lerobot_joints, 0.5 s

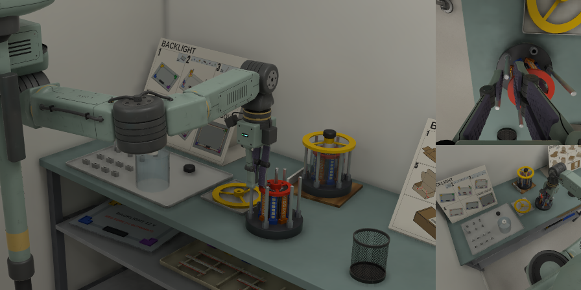R joints 92 94 -88 100 -86 92 -85, 607 -351 128, 0 -1 -100, 100 4 0, 16. Torso joints 587. Camera -604 -1301 827, 70 61 -37, 67 -75 2
{"j1.pos": 92.4, "j2.pos": 93.7, "j3.pos": -87.7, "j4.pos": 99.6, "j5.pos": -86.5, "j6.pos": 92.0, "j7.pos": -84.8, "grip.pos": 13, "t1.pos": 587.3}

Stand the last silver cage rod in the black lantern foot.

{"j1.pos": 91.8, "j2.pos": 95.8, "j3.pos": -85.4, "j4.pos": 100.9, "j5.pos": -84.0, "j6.pos": 93.7, "j7.pos": -82.8, "grip.pos": 13, "t1.pos": 587.4}
